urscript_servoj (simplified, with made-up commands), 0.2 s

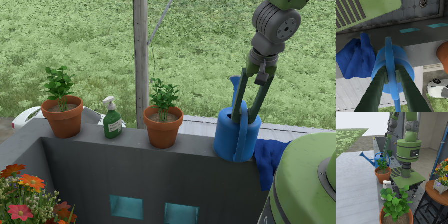R joints 74 18 145 -92 8 118, 136 -407 179, -6 -32 -95, 98 -19 0, 16. Torso joints 110. Camera 419 245 552, -5 -87 -49, -100 4 4
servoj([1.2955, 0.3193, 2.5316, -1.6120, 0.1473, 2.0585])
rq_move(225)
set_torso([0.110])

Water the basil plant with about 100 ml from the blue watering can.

servoj([1.2965, 0.3149, 2.5264, -1.5086, 0.1465, 1.9533])
rq_move(254)
